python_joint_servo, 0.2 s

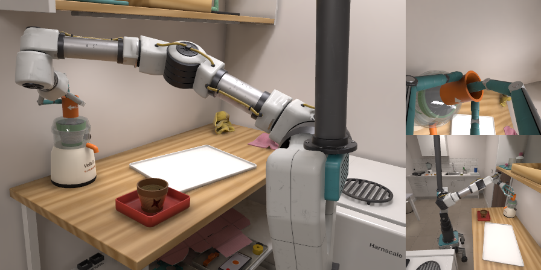R joints 121 0 -111 44 -126 100 -30, 830 -172 281, 47 -79 -40, -63 -62 47, 33, tips 0 -27 198, -8 -4 188, -26 19 199. Torso joints 254. Base. Camera -52 649 533, 42 -86 -30, -89 -46 6
arm.servo_j([2.112, 0.004, -1.944, 0.777, -2.192, 1.747, -0.516])
arm.gripper.move(0.033)
arm.move_thumb(0.000, -0.027, 0.198)
arm.move_index(-0.008, -0.004, 0.188)
arm.move_middle(-0.026, 0.019, 0.199)
torso.move(0.254)
base.move(0.000, 0.000, 0.000)

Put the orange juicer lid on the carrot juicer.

arm.servo_j([2.110, 0.002, -1.944, 0.775, -2.192, 1.748, -0.515])
arm.gripper.move(0.012)
arm.move_thumb(0.000, -0.020, 0.197)
arm.move_middle(-0.017, 0.010, 0.196)
